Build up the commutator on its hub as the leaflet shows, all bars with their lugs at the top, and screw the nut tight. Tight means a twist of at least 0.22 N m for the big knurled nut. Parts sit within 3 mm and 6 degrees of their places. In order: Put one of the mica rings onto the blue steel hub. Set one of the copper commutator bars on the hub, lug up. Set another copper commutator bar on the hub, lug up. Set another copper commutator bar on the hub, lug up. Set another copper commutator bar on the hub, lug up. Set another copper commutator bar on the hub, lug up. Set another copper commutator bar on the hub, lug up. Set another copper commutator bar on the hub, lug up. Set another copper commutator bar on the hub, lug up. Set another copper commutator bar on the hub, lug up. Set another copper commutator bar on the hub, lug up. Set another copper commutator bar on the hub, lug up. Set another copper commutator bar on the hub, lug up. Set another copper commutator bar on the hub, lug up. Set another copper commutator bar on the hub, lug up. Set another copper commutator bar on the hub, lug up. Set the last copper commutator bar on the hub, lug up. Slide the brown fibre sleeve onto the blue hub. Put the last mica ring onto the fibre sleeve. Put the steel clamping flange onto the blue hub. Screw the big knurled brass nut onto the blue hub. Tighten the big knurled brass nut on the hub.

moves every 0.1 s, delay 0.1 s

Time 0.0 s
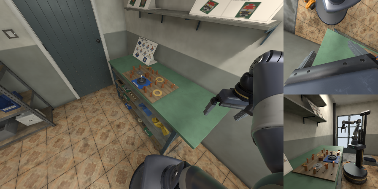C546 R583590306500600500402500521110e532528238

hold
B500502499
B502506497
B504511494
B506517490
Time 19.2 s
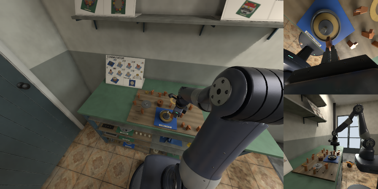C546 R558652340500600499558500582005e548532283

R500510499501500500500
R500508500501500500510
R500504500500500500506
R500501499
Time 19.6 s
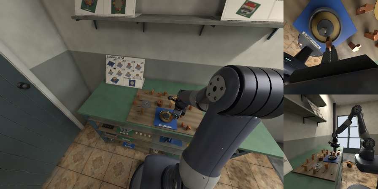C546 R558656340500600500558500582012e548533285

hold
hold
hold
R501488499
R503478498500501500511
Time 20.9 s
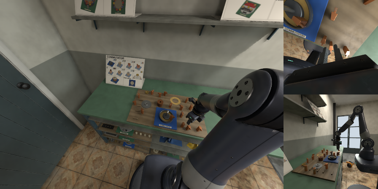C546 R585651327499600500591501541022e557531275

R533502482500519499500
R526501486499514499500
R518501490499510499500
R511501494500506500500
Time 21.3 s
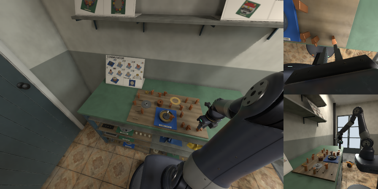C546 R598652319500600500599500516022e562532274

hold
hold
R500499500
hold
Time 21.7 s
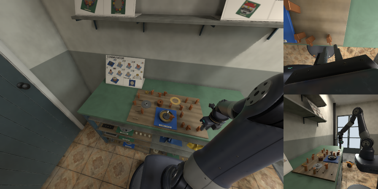C546 R600652319500600500599500512022e562532274

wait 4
R499500500
hold
hold
hold
R500507500500498500500
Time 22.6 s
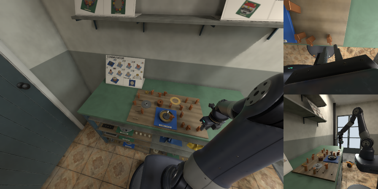C546 R600652319500600500599500512022e562532274

R500515501500497500500
R500517501
R500516500500499500500
R500512499
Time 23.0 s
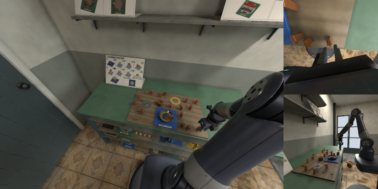C546 R600659319500600500599500515022e566534279

R500508499
hold
R500501500
R500500500500500500478
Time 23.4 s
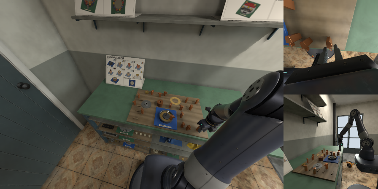C546 R600661319500600500599500515022e567535280

hold
hold
hold
hold
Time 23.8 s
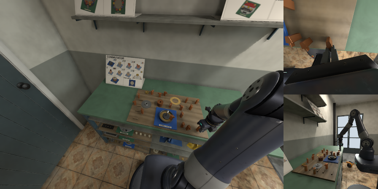C546 R600661319500600500599500515005e567535280

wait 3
R499492499
R497482500500499500500
R489471504500497500500
R478464508500494500500
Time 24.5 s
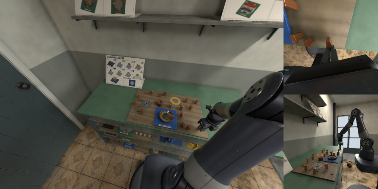C546 R598655320500600500598500517005e562532276

R466467512500491500500
R458476515500490500500
R453484517500488500500
R452489517501488501500
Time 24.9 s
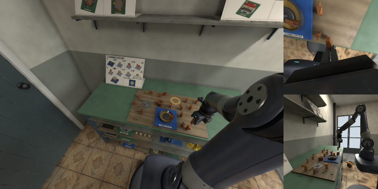C546 R581643326501600499595499532005e551529269

R451491518501488501500
R452493518500488501500
R458495516500489501500
R465498513500491501500
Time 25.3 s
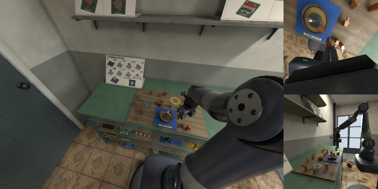C546 R561640333501600500588500548005e546528269

R477502508500494501500
R487504505
R495503502501499500500
hold
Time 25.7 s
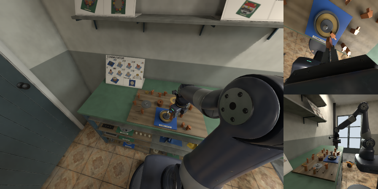C546 R553641336500600500585500553005e545529271

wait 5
R501499499
hold
R501499500
hold
hold
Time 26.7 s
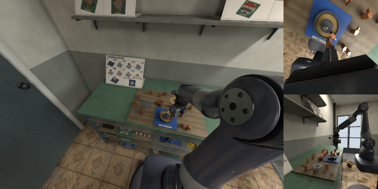C546 R554641336500600500585499553005e545529271

R500503499500500501500
R500507500499499501500
R500513501
R500518502
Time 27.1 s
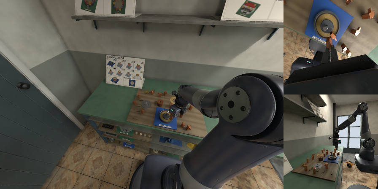C546 R554644336500600499584501554005e545529274

R500519501
R501516501
R501513501
R500512500
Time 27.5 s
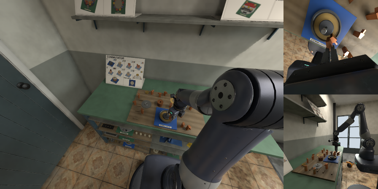C546 R554652337500600499584501554005e546531280

R500510499
R500508499500500500510
R501504500500500500506
hold
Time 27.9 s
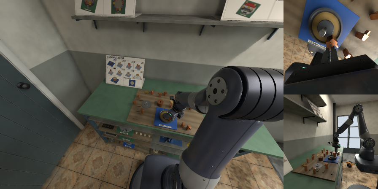C546 R554656337500600499584501554013e547532283

hold
R500500499
hold
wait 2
R500487500
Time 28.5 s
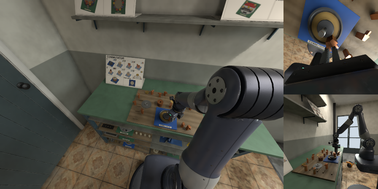C546 R554656337500600499584501554011e547532283

R502477498500501500511
R513484492500505500500
R525496486500509500500
R533502481500511500500
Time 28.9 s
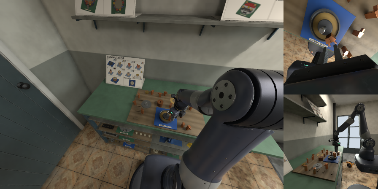C546 R557650335500600499587501550022e548530277

R537503478501513500500
R538504477500514500500
R535503479500513500500
R529503483500510499500
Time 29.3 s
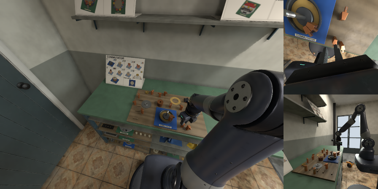C546 R573652326499600500595501532022e552530273

R523502487500508499500
R516501491500505499500
R510500494500503499500
R504500497
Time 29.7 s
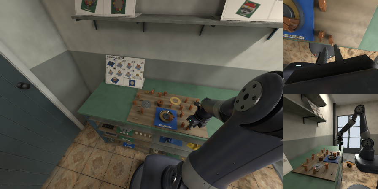C546 R582652321499600501598500521022e554530272

hold
R500500500
hold
hold
R500507500
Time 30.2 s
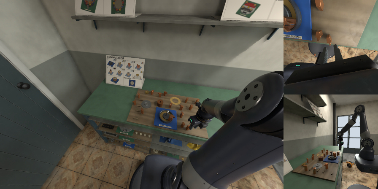C546 R582652321500600500598500521022e554530272

R499514500499501500500
R499517500
R500516500
R500513499
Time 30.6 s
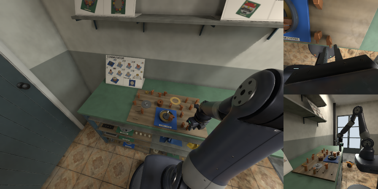C546 R582659321500600499598500520022e557532278

R500508500
R500503500
hold
hold
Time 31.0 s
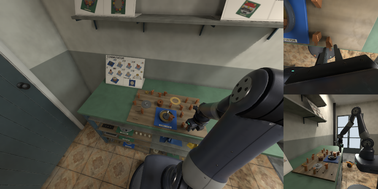C546 R582661321500600499598500520022e558533279

R501500499501500500478
hold
hold
hold
hold
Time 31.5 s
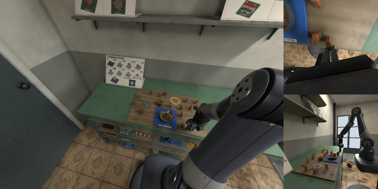C546 R582662321500600500598500520006e559532279

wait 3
R500492500
R499482500
R499469500
R499460500
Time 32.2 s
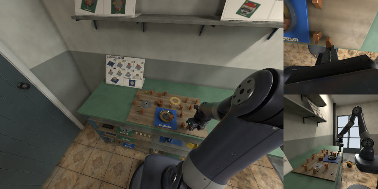C546 R582656321500600500598500520005e555530273

R492463503
R481473507
R468484512499501501500
R458491516
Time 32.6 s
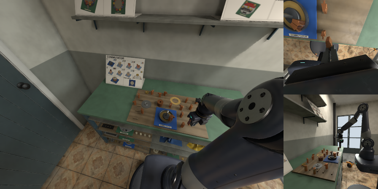C546 R576642323500600500598500520005e548528265

R453493519500501500500
R453494518
R458496516501501501500
R467499513
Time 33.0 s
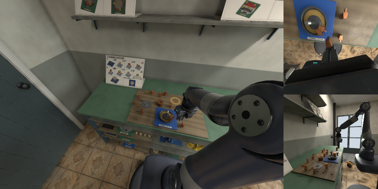C546 R556639331501600499598499519005e545528266

R479504508500501501500
R490507504
R497505501
hold
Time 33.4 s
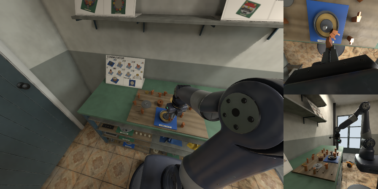C546 R548641334500600499598500517005e544528269

hold
hold
hold
R500503500
R500507500
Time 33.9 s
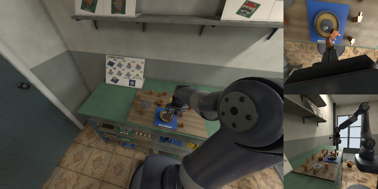C546 R548642334500600499598500517005e544528269

R500513500
R501518501
R502519501
R502516501
